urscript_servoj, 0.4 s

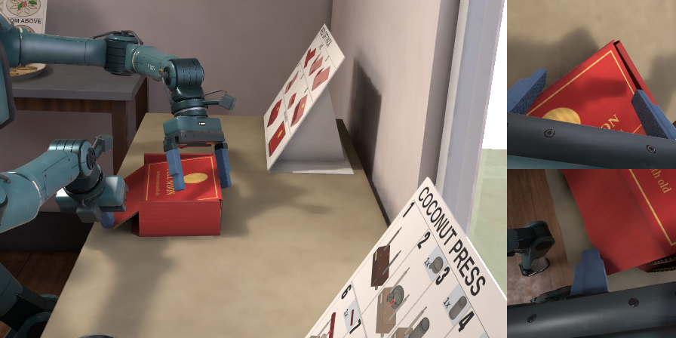R joints 69 63 -90 138 -115 46 -1, 331 -90 16, 21 58 -78, 97 -22 10, 0. L joints 82 20 -83 90 -95 63 22, 504 -58 75, 16 -49 -86, -75 -63 22, 110. Torso joints 246. Base. Camera 427 -1299 574, 13 93 -35, 99 -12 3
servoj([1.2074, 1.1019, -1.5769, 2.4127, -2.0144, 0.8105, -0.0146]) # right
rq_move(255) # right
servoj([1.4367, 0.3475, -1.4500, 1.5649, -1.6654, 1.1068, 0.3813]) # left
rq_move(0) # left
set_torso([0.246])
set_base([0.000, 0.000, 0.0000])

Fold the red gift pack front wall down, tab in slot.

servoj([1.2388, 1.0621, -1.5522, 2.3119, -1.9210, 0.8070, -0.0971]) # right
servoj([1.4351, 0.3208, -1.4269, 1.5016, -1.5706, 1.1565, 0.3393]) # left
rq_move(1) # left
set_base([0.000, 0.000, 0.0002])
